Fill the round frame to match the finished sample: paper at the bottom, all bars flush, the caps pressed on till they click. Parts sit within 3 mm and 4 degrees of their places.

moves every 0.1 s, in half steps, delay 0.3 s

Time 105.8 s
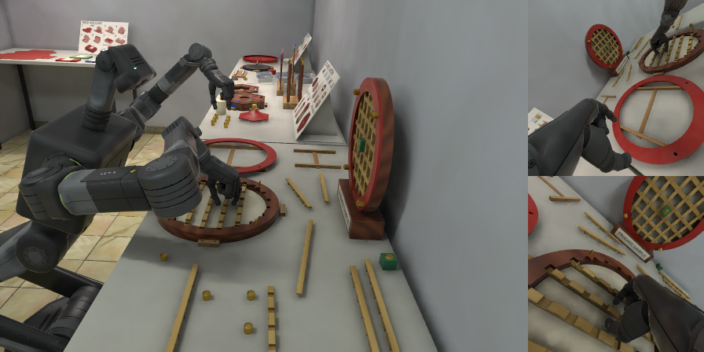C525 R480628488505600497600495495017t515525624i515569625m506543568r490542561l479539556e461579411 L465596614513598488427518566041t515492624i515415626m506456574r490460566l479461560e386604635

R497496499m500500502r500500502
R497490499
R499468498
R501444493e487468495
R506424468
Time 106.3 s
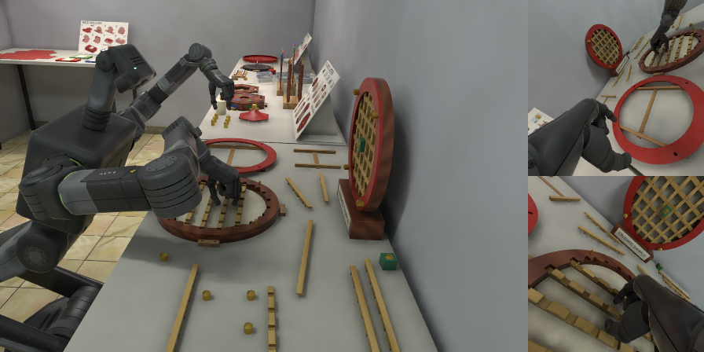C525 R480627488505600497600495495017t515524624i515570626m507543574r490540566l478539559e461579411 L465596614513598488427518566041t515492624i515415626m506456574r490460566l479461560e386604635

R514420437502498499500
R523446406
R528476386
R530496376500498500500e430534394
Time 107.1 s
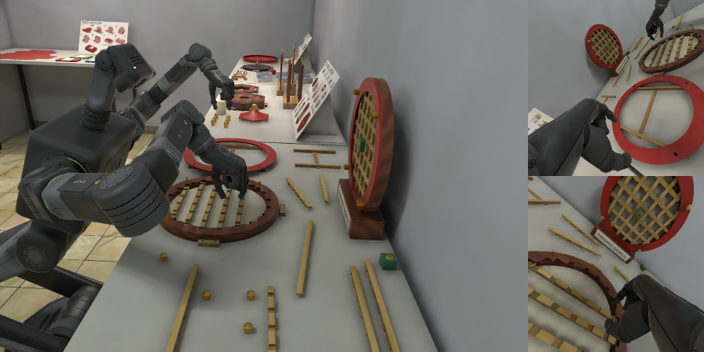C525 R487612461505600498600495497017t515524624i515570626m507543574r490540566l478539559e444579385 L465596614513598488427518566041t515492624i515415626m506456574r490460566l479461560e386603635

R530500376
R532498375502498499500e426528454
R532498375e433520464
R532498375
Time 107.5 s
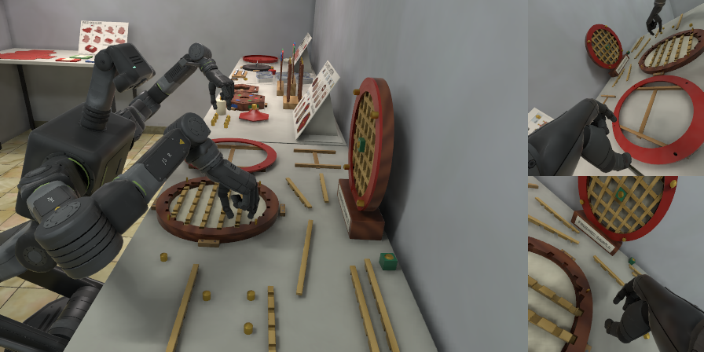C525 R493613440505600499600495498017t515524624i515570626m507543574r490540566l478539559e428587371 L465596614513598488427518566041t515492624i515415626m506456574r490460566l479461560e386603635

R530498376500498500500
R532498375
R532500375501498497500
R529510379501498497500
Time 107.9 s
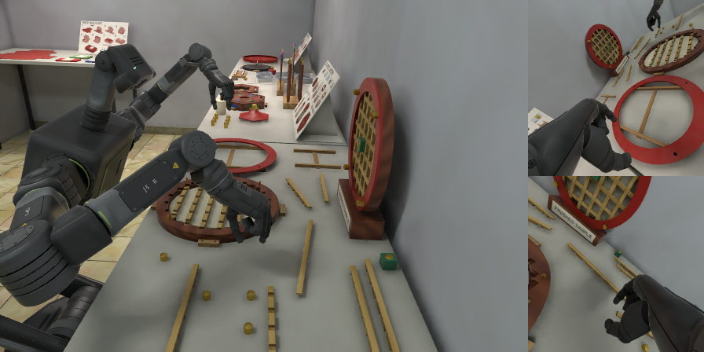C525 R500613416505600500600495499017t515524624i515570626m507543574r490540566l478539559e417591365 L465596614513598488427518566041t515492624i515415626m506456574r490460566l479461560e386604635

R528524388
R518542420e484510495
R511554454e487508495
R503544483
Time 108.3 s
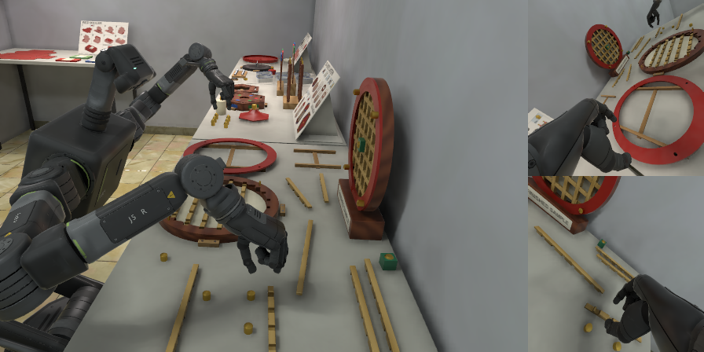C525 R507614393505600500600495500017t515524624i515570626m507543574r490540566l478539559e412594363 L465596614513598488427518566041t515492624i515415626m506456574r490460566l479461560e386604635

R500526496
R498508501
R498502501
hold
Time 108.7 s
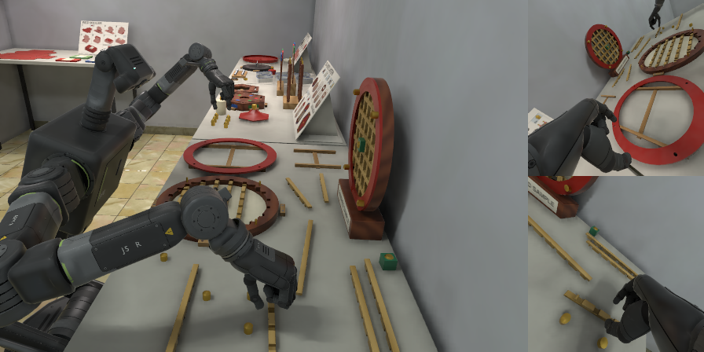C525 R509623384505600500600495500017t515524624i515570626m507543574r490540566l478539559e410596362 L465596614513598488427518566041t515492624i515415626m506456574r490460566l479461560e386604635

hold
hold
R496512502t500502500i500496500
R495524503t500504500i500494500
R496532502i500494500
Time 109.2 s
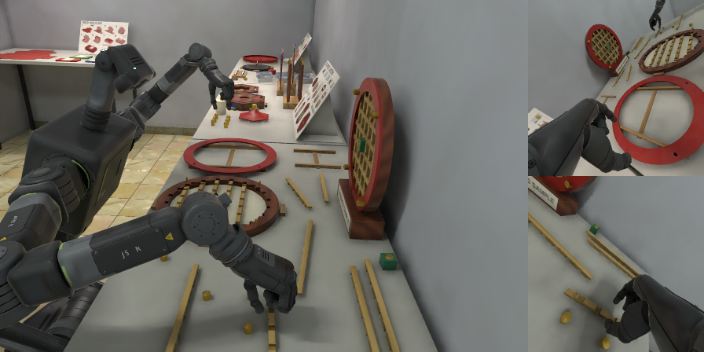C525 R509624384506600500600494500017t515524624i515570626m507543574r490540566l478539559e409596362 L465596614513598488427518566041t515492624i515415626m506456574r490460566l479461560e386604635

R497526499t500504500i501494499
R497516499t500503500i501494500
R497508499t500503500i501494500
R498502501500498500500t500503500
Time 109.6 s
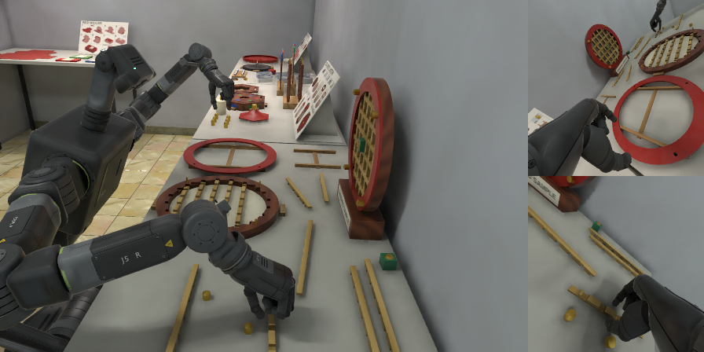C525 R509629385506600500600494500010t515528624i515563626m507543574r490540566l478539559e408597362 L465596614513598488427518566041t515492624i515415626m506456574r490460566l479461560e386604635

Rt500504500i501494500
Rt500504500i501495500
Rt500502500i500495500
Rt500504499i500495498
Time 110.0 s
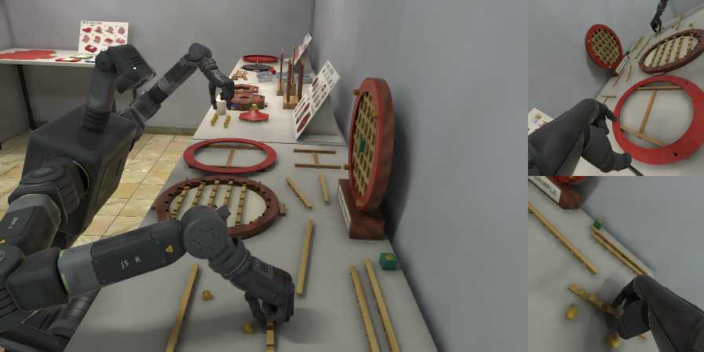C525 R509630385505600500600495501004t515532624i516557626m507543574r490540566l478539559e408598362 L465596614513598488427518566041t515492624i515415626m506456574r490460566l479461560e386604635

Rt501508497i501491496m500500497r500500497l501501498
Rt501510497i502490496
Rt501512497i502490496m500500497r500500497l501501497
Rm500500497r500500497
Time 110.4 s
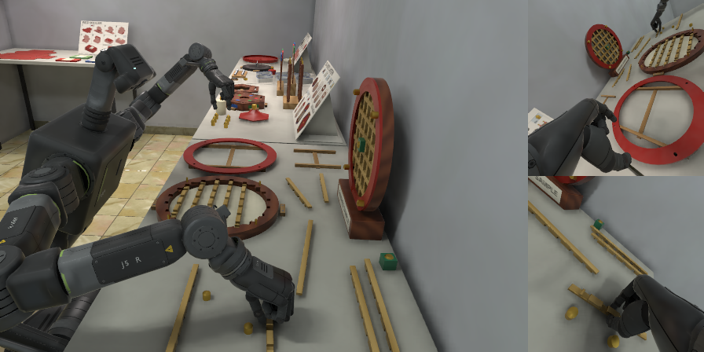C525 R509630385505600500600495501002t515532624i516555626m507543572r490541564l479539558e408598362 L465596614513598488427518566041t515492624i515415626m506456574r490460566l479461560e386604635

Ri502489496m500500497r500500497l500500498
Rt501510497m500500497r500500497l500500498
hold
Ri501489496m500500497r500501497l500501498
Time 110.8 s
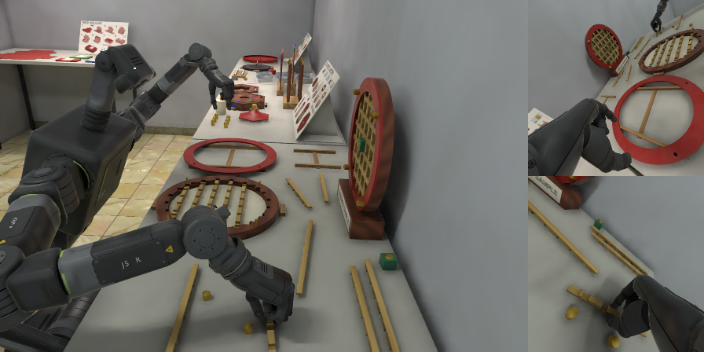C525 R509630385505600500600495501001t515533624i517555626m507543569r490541561l479540556e408598362 L465596614513598488427518566041t515492624i515415626m506456574r490460566l479461560e386604635

hold
R499494498
R499472498m500501498r499501498l500501498
R499444503
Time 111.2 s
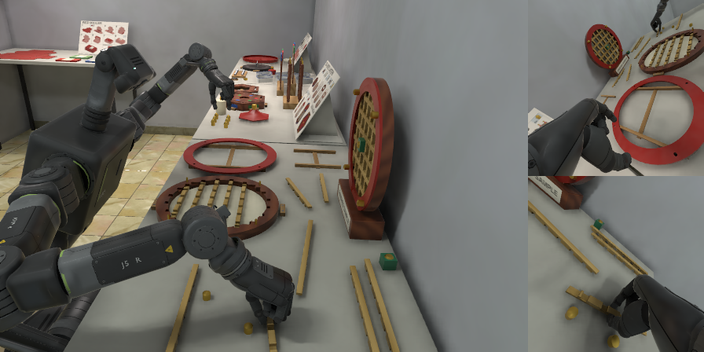C525 R509630385505600500600495501001t515533624i516555626m507543566r490541558l479541553e408598362 L465596614513598488427518566041t515492624i515415626m506456574r490460566l479461560e386604635

R498416519
R496404542m500501498r500501499
R493428577
R492460606500502500500e538476515
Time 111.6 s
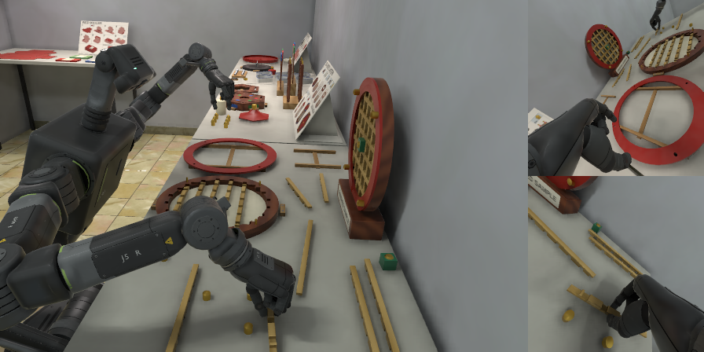C525 R509619387506600500600494501002t515533624i516555626m507544564r490542556l478542552e410596362 L465596614513598488427518566041t515492624i515415626m506456574r490460566l479461560e386604635

R491488622e542478517
R491494627e548478521
R489500628501500502500
R488500626
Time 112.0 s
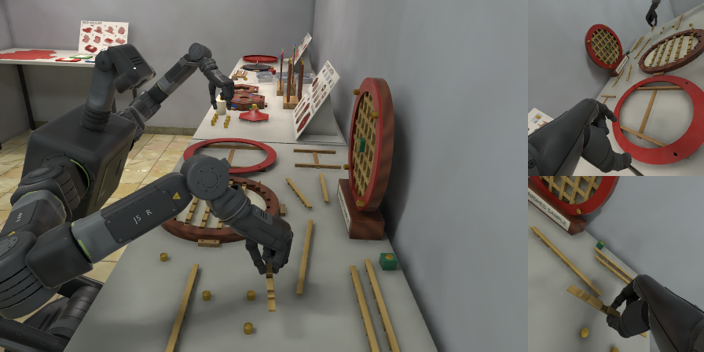C525 R508612404506600500600494500002t515533624i516555626m507545563r490543556l478542551e417592365 L465596614513598488427518566041t515492624i515415626m506456574r490460566l479461560e386604635

R488496626
R489496628
R491498627500502500500e573468553
R491498627
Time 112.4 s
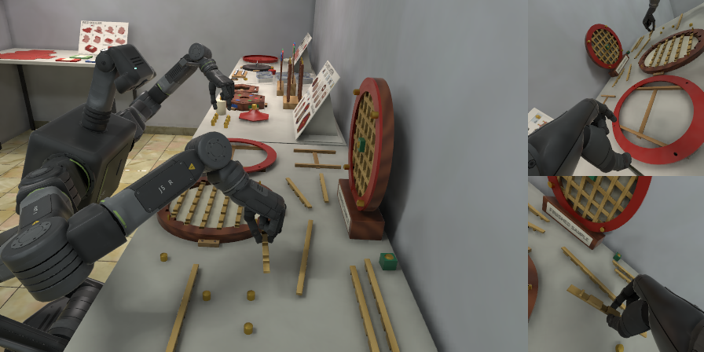C525 R506612428505600500600495500002t515533624i516555626m507545563r490543556l478542551e428588371 L465596614513598488427518566041t515492624i515415626m506456574r490460566l479461560e386604635

R490496625
R488498626
R488498626
R489500623e566474594
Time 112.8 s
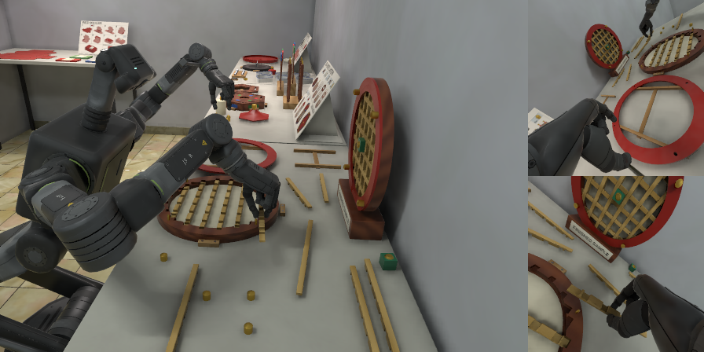C525 R504612453505600500600495499002t515533624i516555626m507545563r490543556l478542551e442582383 L465596614513598488427518566041t515492624i515415626m506456574r490460566l479461560e386604635

R490512621502502499500e558476596
R491528609
R493546577
R494556538
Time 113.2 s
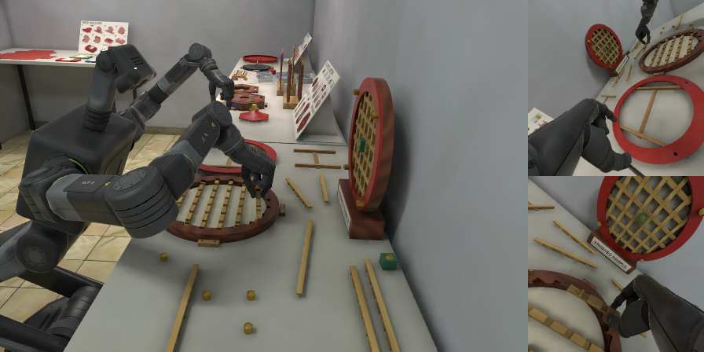C525 R502613477505600500600495498002t515533624i516555626m507545563r490543556l478542551e455578401 L465596614513598488427518566041t515492624i515415626m506456574r490460566l479461560e386604635

R496544511
R496526502
R499508498
hold
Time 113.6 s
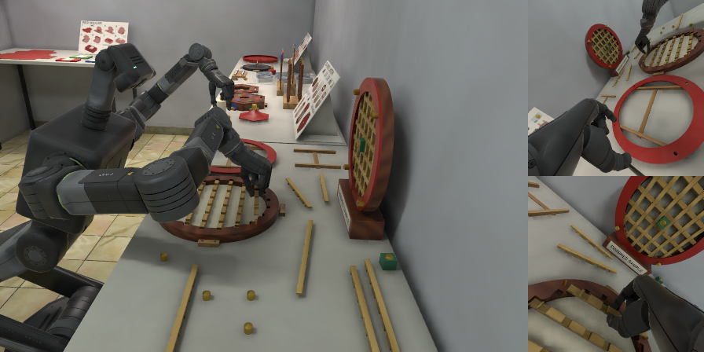C525 R501622488505600500600495498002t515533624i516555626m507545563r490543556l478542551e460581409 L465596614513598488427518566041t515492624i515415626m506456574r490460566l479461560e386603635

R499498498
hold
hold
Rt502511497i502490497l501499501
hold
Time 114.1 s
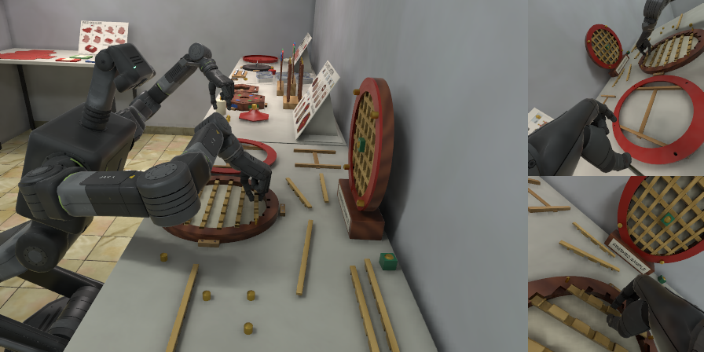C525 R501624488505600501600495498002t515533624i516555626m507545563r490543556l478542551e460582409 L465596614513598488427518566041t515492624i515415626m506456574r490460566l479461560e386603635

hold
Rl501499501
Ri501489496
hold
hold
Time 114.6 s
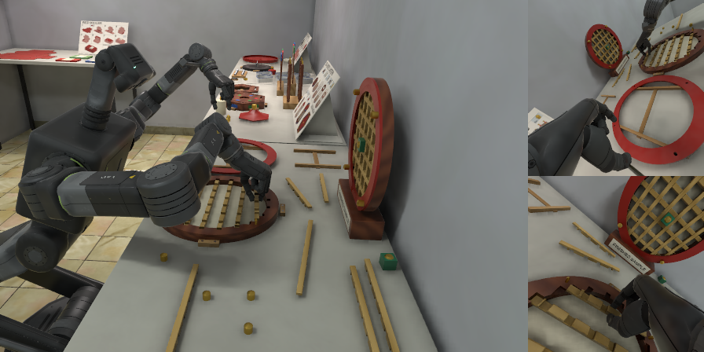C525 R501624488505600501600495498002t515534624i517556626m507545562r490543556l479541552e460582409 L465596614513598488427518566041t515492624i515415626m506456574r490460566l479461560e386603635

hold
hold
R499498498497504499500
R498496496493510499500
R500498496493512499500
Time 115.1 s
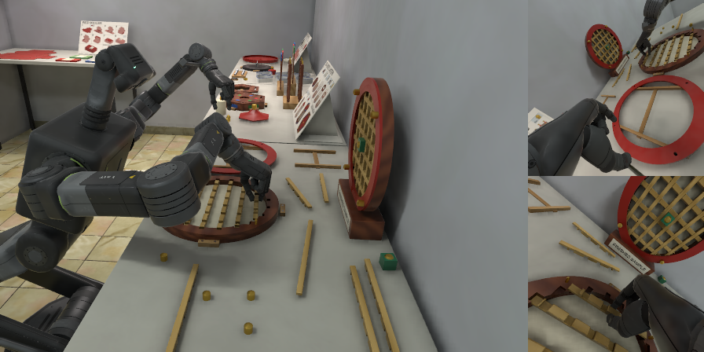C525 R501624488505600501600495498002t515533624i516555626m507545562r490543556l479540553e460582409 L465596614513598488427518566041t515492624i515415626m506456574r490460566l479461560e386603635

R498504496496508500500
R499508498
R496506500
hold
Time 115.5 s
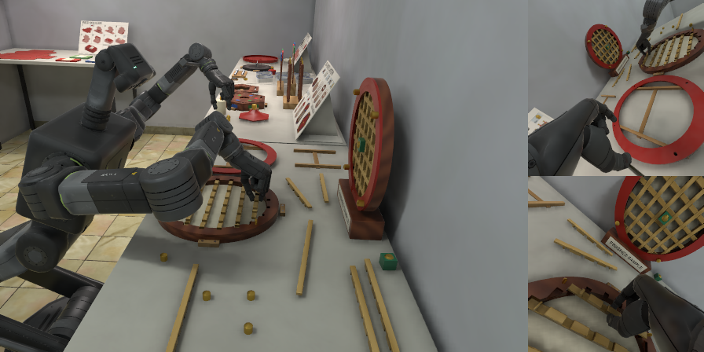C525 R501624487505600496600494492002t515533624i516555626m507545562r490543556l479540553e461581412 L465596614513598488427518566041t515492624i515415626m506456574r490460566l479461560e386603635

R497504499
R502504499
R499498498
R497500499
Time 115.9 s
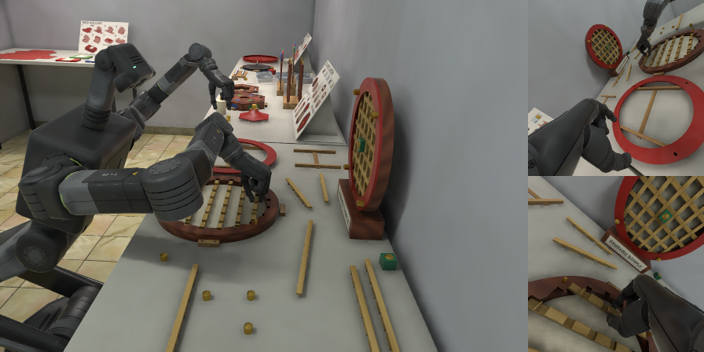C525 R501624487506600496600494492002t515534624i516555626m507545562r490543556l479540553e462581412 L465596614513598488427518566041t515492624i515415626m506456574r490460566l479461560e386603635

hold
hold
hold
hold
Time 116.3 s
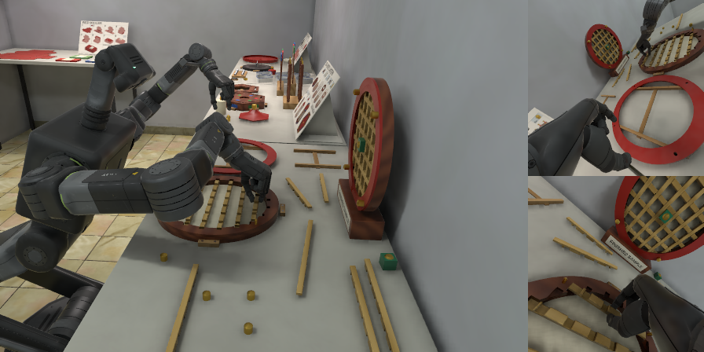C525 R501624487505600496600494492002t515533624i516555626m507545562r490543556l479540553e462581412 L465596614513598488427518566041t515492624i515415626m506456574r490460566l479461560e386603635

R498502501
R496500502
R497498499
R497496499
hold
R497496499
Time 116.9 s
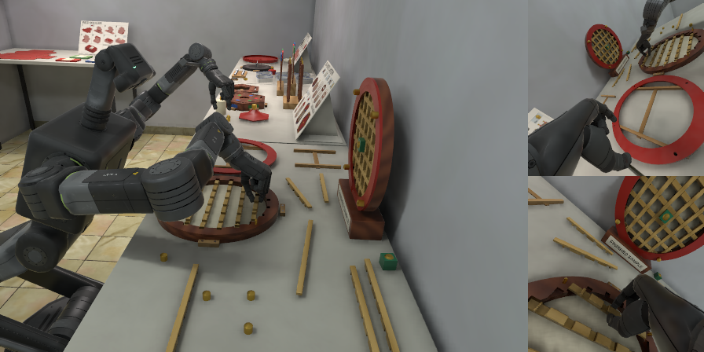C525 R501624488505600496600494492002t515533624i516555626m507545562r490543556l479540553e462581412 L465596614513598488427518566041t515492624i515415626m506456574r490460566l479461560e386603635

hold
hold
hold
R499496498
R498494496496498500500
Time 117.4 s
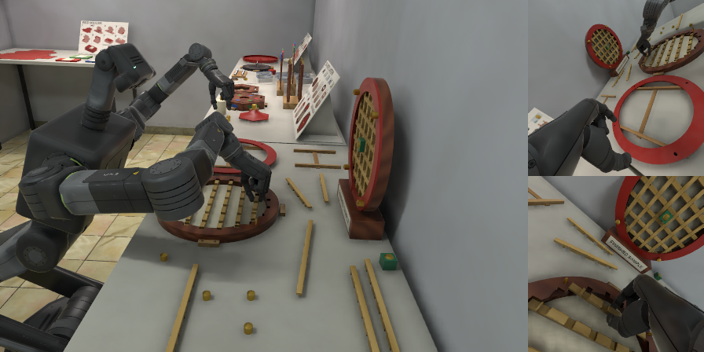C525 R501624488505600496600494492002t515533624i516555626m507545562r490543556l479540553e462581412 L465596614513598488427518566041t515492624i515415626m506456574r490460566l479461560e386603635

hold
R499500498
R497504499498498501500
R496504497
R495502498
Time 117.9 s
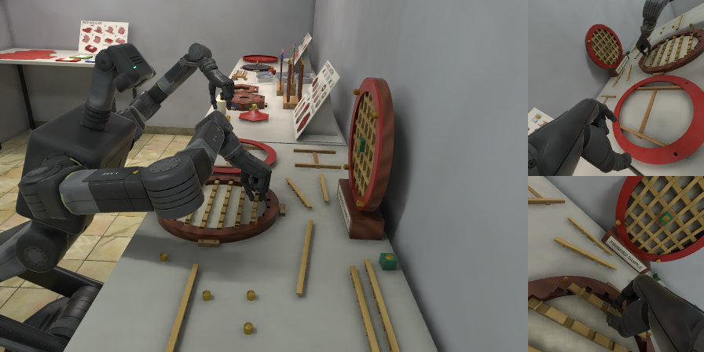C525 R501624487505600494600494493002t515533624i516555626m507545562r490543556l479540553e462580413 L465596614513598488427518566041t515492624i515415626m506456574r490460566l479461560e386603635

R497500499
R502502499
hold
hold
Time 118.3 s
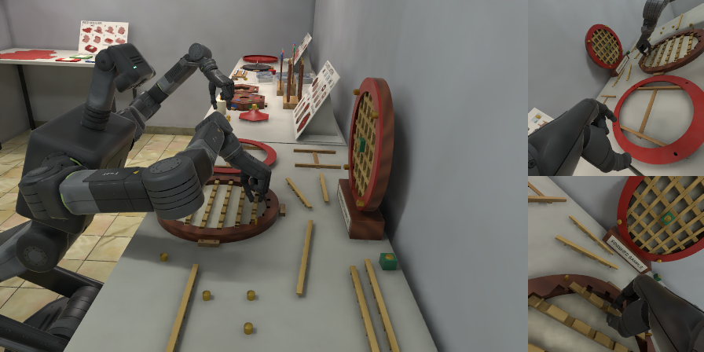C525 R501624487505600494600495494002t516533624i516555626m507545562r490543556l479540553e462581413 L465596614513598488427518566041t515492624i515415626m506456574r490460566l479461560e386603635

R498498496
R495498498
R493500499
hold
R500500500
